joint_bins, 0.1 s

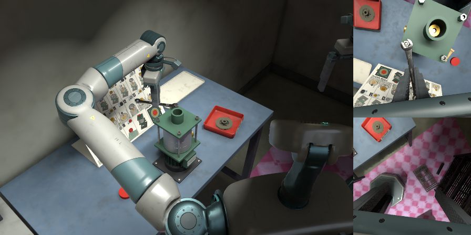R joints 147 55 -114 108 -53 104 -130, 455 -345 419, 1 0 -100, 0 -100 0, 128. L joints 113 41 -100 92 -72 95 -60, 628 263 267, 0 0 -100, -94 34 0, 13. Torso joints 618. Base. Camera -313 318 1088, 71 -10 -69, -14 -99 0

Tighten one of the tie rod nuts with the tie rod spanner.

128 128 128 128 128 128 128 255 127 126 129 125 127 129 113 0 128 128 128 128
